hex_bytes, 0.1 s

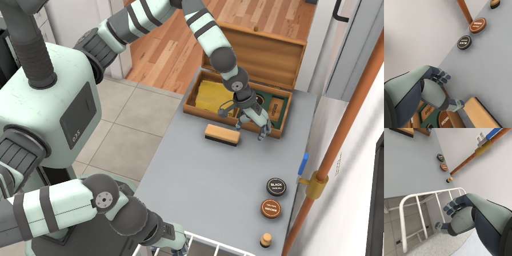R -55 875 360, -20 98 -3, 97 21 15, 30, tips 13 18 105, 17 61 106, 3 61 105, -11 61 102. L 179 967 753, -16 98 8, -93 -18 33, 56, tips 13 -5 105, 18 -74 106, 3 -74 105, -10 -74 102. Base. Camera 1049, 1 78 62, 100 -1 0

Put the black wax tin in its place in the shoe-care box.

8008008008008008009E08008008008008008008008008008008008008EF7257E28678027FD1348008168018007ED8018007E18018007E1801800800800
